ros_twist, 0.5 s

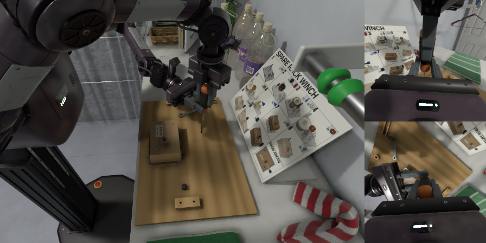R 522 0 239, 0 0 -100, 64 -77 0, 29. L 521 1 207, 64 -76 -6, -76 -65 0, 28. Base. Camera 411 -460 626, 6 69 -72, 100 -9 0

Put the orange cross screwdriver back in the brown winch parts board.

right_twist: {linear: {x: 0.000, y: 0.000, z: 0.003}, angular: {x: 0.00, y: 0.00, z: 0.00}}
right_gripper: {position: 0.052}
left_twist: {linear: {x: 0.000, y: 0.000, z: 0.000}, angular: {x: 0.00, y: 0.00, z: 0.00}}
left_gripper: {position: 0.001}
cmd_vel: {linear: {x: 0.000, y: 0.000}, angular: {z: 0.000}}
